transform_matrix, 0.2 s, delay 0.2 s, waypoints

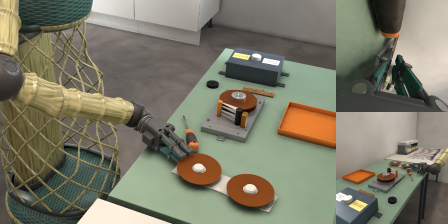R 721 -350 858, 91 -39 -14, 12 -5 99, 12. Camera 1088 -1362 1701, -32 78 -54, 92 40 3
matrix: 0.390 0.124 0.912 0.721 0.921 -0.054 -0.386 -0.350 0.002 0.991 -0.135 0.858; gripper: 0.012

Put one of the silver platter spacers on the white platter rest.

matrix: 0.394 0.122 0.911 0.699 0.919 -0.061 -0.390 -0.341 0.008 0.991 -0.136 0.855; gripper: 0.018
